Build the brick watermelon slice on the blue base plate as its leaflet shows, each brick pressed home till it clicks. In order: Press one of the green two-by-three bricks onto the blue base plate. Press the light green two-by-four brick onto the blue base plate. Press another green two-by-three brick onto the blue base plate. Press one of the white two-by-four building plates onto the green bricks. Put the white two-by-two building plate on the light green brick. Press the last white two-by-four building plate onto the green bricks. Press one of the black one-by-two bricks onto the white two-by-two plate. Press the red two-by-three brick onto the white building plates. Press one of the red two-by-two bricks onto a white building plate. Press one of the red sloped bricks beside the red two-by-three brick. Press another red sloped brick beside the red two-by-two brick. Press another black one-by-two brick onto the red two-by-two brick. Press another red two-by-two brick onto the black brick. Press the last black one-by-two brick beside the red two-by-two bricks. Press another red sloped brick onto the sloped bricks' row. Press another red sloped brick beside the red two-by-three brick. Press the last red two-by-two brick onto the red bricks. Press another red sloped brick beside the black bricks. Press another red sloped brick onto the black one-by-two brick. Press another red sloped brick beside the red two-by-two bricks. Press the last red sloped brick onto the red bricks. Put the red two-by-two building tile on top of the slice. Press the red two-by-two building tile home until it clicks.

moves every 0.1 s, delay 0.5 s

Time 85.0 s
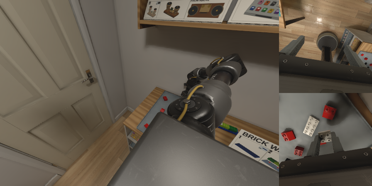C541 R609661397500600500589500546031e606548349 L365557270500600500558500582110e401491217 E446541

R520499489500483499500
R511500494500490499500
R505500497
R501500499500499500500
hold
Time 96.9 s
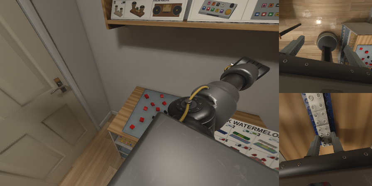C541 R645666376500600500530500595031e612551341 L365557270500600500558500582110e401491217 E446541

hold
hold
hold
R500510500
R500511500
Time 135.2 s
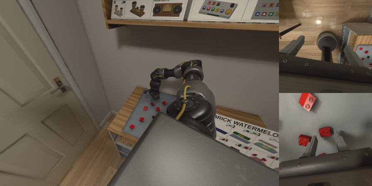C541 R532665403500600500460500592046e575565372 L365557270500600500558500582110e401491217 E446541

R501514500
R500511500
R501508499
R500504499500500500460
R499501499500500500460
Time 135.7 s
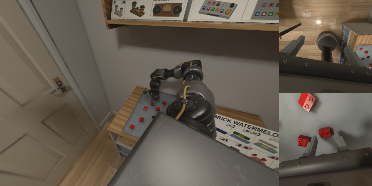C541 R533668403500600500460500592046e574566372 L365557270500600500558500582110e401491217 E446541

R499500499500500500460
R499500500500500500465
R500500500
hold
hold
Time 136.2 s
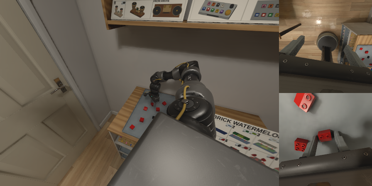C541 R533672403500600500459500591035e572567373 L365557270500600500558500582110e401491217 E446541

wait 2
R500494500
R500488500
R500479500
R502474499500498500500
R507480498500494500500
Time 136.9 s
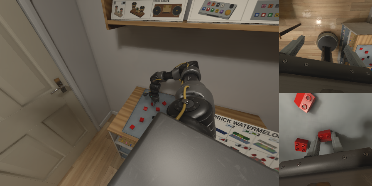C541 R533672403500600500459500591030e572567373 L365557270500600500558500582110e401491217 E446541

R515490496500488500500
R527495494499478500500
R538496492499469500500
R545495490500464501500
R549494488500461500500
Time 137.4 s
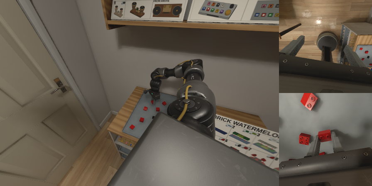C541 R534662403500600500456500590030e577563371 L365557270500600500558500582110e401491217 E446541

R550492488500459500500
R548492489500460500500e527483478
R548492489500460500500e525483477
R548493489500459500500e524482476
R549493489500459500500
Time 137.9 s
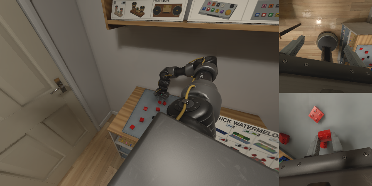C541 R554660398500600500414500552030e590556363 L365557270500600500558500582110e401491217 E446541

R549494488500460500500
R549495489500460500500
R549497489500459500500
R548499489500460500500
R545500490500462500500
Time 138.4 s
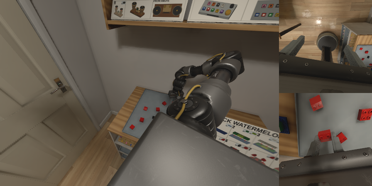C541 R580656393500600500402500479030e603546351 L365557270500600500558500582110e401491217 E446541

R539501491500468500500e503494494
R531503493500474500500e503500496
R521506495500482500500e501502499
R513508496500489500500
R506507498500494500500
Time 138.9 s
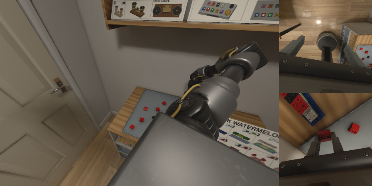C541 R606655387500600500442500419030e607537345 L365557270500600500558500582110e401491217 E446541

hold
R500501500
hold
hold
hold
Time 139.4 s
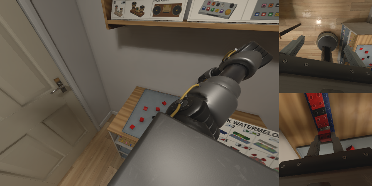C541 R616657384500600500469500405030e607538345 L365557270500600500558500582110e401491217 E446541

R500505500
R501510499
R501512499
R502510499
R501508499
R501506500
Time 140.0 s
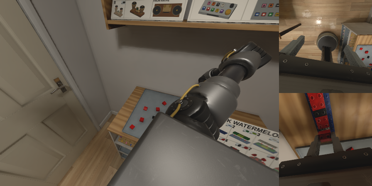C541 R617658385500600500469500405030e607539345 L365557270500600500558500582110e401491217 E446541

R500504500
R500505500
R499508500
R499512500
R499511500500500500500
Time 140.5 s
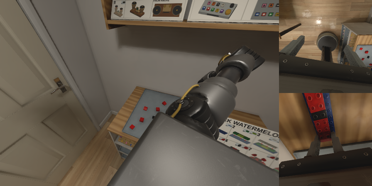C541 R617664384500600500469500405030e606543347 L365557270500600500558500582110e401491217 E446541

hold
hold
hold
R499504499
R498499499499500500516
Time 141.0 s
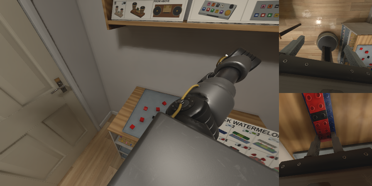C541 R618665385500600501469501405030e606544349 L365557270500600500558500582110e402491218 E446541

hold
R499500499500500500500
R500500499
R500498500
R501493501
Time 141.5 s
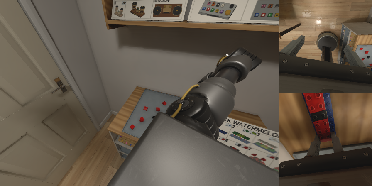C541 R617665384500600500469500405030e606543348 L365557270500600500558500582110e401491217 E446541

R501487500
R499480499
R495477499500502500500
R483484496500509500500e505490491
R469494493500516500500e506496491
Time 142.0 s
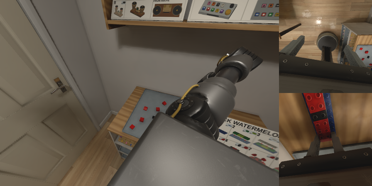C541 R617664384500600500469500405046e606542347 L365557270500600500558500582110e401491217 E446541

R453499490500525500500
R441501487500532500500
R434502486500535500500
R431504485499537501500
R432508485499537501500
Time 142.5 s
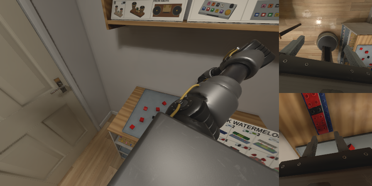C541 R610656383500600500457501410046e608536343 L365557270500600500558500582110e401491217 E446541

R431510485500538500500
R431511485500538500500
R433511485500537500500
R436510486500534500500
R443508487500531500500
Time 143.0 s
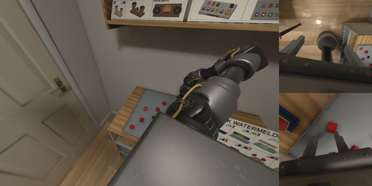C541 R576657375500600500412500453046e606541348 L365557270500600500558500582110e401491217 E446541

R455508490499525500500
R468507492499518500500
R481506495500511500500
R492503498
R498501499500501500500
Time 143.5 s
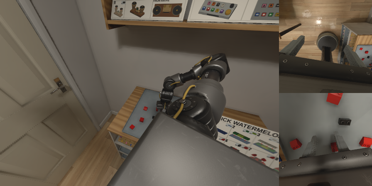C541 R541663367500600500401500516046e590557364 L365557270500600500558500582110e401491217 E446541

hold
hold
hold
R500506501
R501512501500499501500
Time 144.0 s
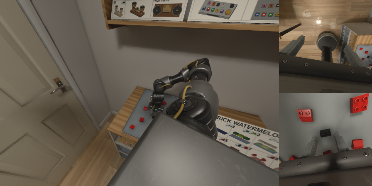C541 R532665365501600500406501534046e582562368 L365557270500600500558500582110e401491217 E446541

R501514500
R501511500
R500508500
R500504500500500500460
R499501499500500500460
R499500499500500500460
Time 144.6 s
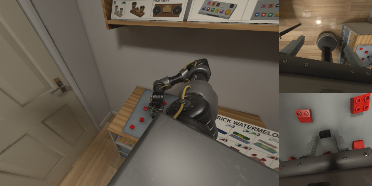C541 R532669365500600500406500533046e581564369 L365557270500600500558500582110e401491217 E446541

R500500499500500500469
hold
hold
hold
hold
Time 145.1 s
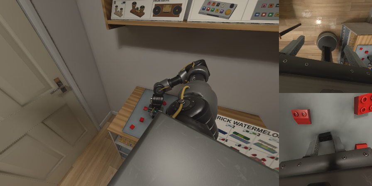C541 R532672365500600500406500533031e581565369 L365557270500600500558500582110e401491217 E446541

hold
R500493500
R500486500
R501478500500501500500
R504475500500502500500
R514481502500507500500
R528490504500513499500
R545494507500521500500e533479477
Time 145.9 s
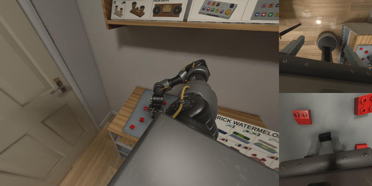C541 R532670365500600500406500533030e582563369 L365557270500600500558500582110e401491217 E446541

R559494509500527500500e541474467
R567491510500531500500
R569489511500532500500
R571488512500533500500
R569489511500532500500
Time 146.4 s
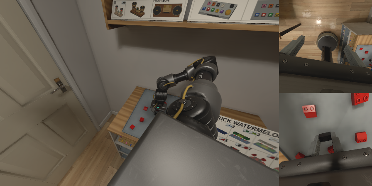C541 R540661367500600500411500546030e593555362 L365557270500600500558500582110e401491217 E446541

R569491511501532500500e519487470
R569494512501532499500e517494473
R570497512500533499500
R567499511500531500500
R560501509500528500500
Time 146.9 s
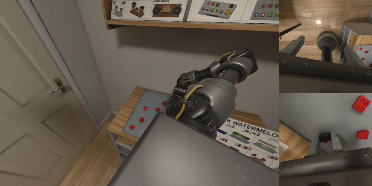C541 R576656373500600499452500588030e610541343 L365557270500600500558500582110e401491217 E446541

R549503508500523499500
R534506506500516499500
R521508504501510499500
R511506502501505499500
R504503500
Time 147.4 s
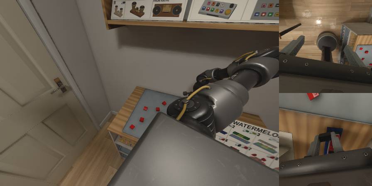C541 R613653379499600500509500600030e615541334 L365557270500600500558500582110e401491217 E446541

hold
hold
R499500500
hold
R499501500
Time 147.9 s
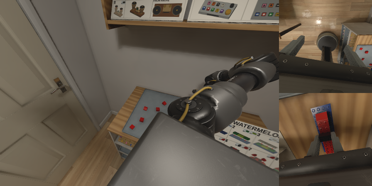C541 R627657381500600500531500595030e615545335 L365557270500600500558500582110e401491217 E446541

R499503500499501501500
R498505500
R499505500
R500504499
R500503499
R500503500
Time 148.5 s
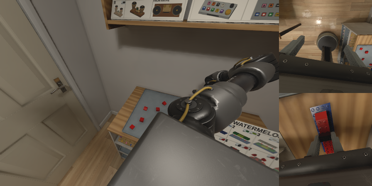C541 R627657381500600500531500595030e615545335 L365557270500600500558500582110e401491217 E446541

R500507500
R500510500
R500509500
hold
hold
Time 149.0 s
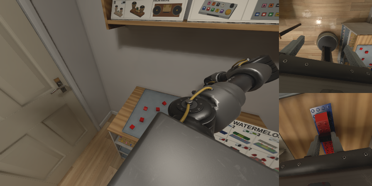C541 R626659381500600500532500595030e615547336 L365557270500600500558500582110e401491217 E446541

R500504500
R499499499500500500516
hold
R500500499
R500499499
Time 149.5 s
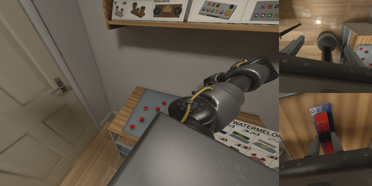C541 R627660382500600500532500595030e616548337 L365557270500600500558500582110e402491218 E446541

R500497500
R500493500
R500488500
R499481500
R496477500
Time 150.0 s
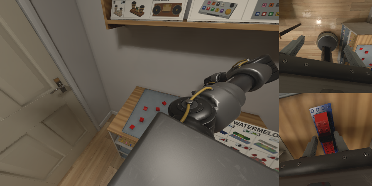C541 R626660381500600500532500595046e615547336 L365557270500600500558500582110e401491217 E446541

R485484501500498500500
R471493502500497500500
R454499504500496500500e498500504
R443500505499495500500e496503508
R435501506499494500500
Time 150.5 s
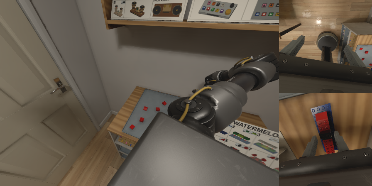C541 R626654381500600500532500595046e616542333 L365557270500600500558500582110e401491217 E446541

R433502505500494500500
R430508505500494500500
R432514505500494500500
R431520505500494501500
R433522506500494501500
